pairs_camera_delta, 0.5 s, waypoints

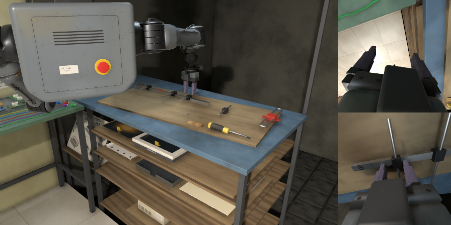R 124 -125 1626, 1 92 38, -77 -24 59, 45. L -497 -79 1465, 0 93 38, 93 -14 33, 94. Base. Camera 568, 0 -93 -38

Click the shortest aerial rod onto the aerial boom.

R: position x=+130 y=+39 z=-140 rotation rx=-0.5 ry=-3.3 rz=-1.2 | L: position x=+0 y=+0 z=+0 | base forward=+0 left=+0 turn_left=+0.0
